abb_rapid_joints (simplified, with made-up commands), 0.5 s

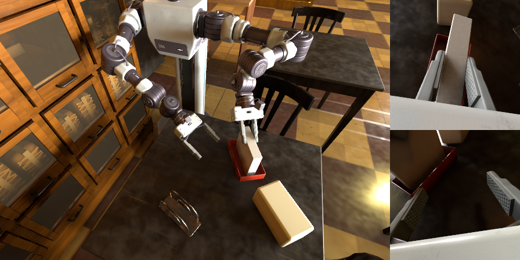R joints 83 -11 -115 73 1 -13 -84, 535 349 784, 30 86 -40, 94 -33 0, 104. L joints 96 83 -97 126 -70 -47 -25, 499 501 837, 66 38 -65, 50 -86 0, 33. Torso joints 558. Camera 998 482 1419, -62 -25 -74, -37 93 0
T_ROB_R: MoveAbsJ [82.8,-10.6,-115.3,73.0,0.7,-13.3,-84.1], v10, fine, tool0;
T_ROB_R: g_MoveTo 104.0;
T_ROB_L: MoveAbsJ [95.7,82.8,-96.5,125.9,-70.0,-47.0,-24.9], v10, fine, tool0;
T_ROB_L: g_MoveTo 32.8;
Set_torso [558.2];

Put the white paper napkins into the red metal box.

T_ROB_R: MoveAbsJ [82.7,-10.7,-115.3,72.5,0.7,-13.1,-84.1], v10, fine, tool0;
T_ROB_L: MoveAbsJ [94.4,83.0,-97.0,125.2,-67.4,-47.4,-26.7], v20, fine, tool0;
T_ROB_L: g_MoveTo 29.5;
